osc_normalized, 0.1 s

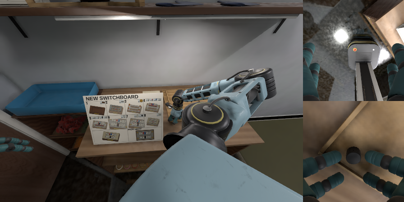R 195 -501 4, -9 1 -100, -10 -100 0, 28, tips 18 -23 110, 19 22 109, -19 22 109, -19 -22 109. L 522 142 271, 0 0 -100, 0 -100 0, 112, tips 19 66 131, 19 -66 131, -19 -66 131, -19 66 131. Base. Head -54 46. Camera 99 -67 624, 40 -57 -72, -81 -58 0

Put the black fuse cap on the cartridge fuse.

[0.000, 0.000, 0.000, 0.000, 0.000, 0.000, 0.84, 0.000, 0.000, 0.000, 0.000, 0.000, 0.000, 0.000, 0.000, 0.000, 0.000, 0.000, 0.000, 0.000, 0.000, 0.000, 0.000, 0.000, 0.000, -1.00, 0.000, 0.000, 0.000, 0.000, 0.000, 0.000, 0.000, 0.000, 0.000, 0.000, 0.000, 0.000, 0.000, 0.000, 0.000, 0.000, 0.000]
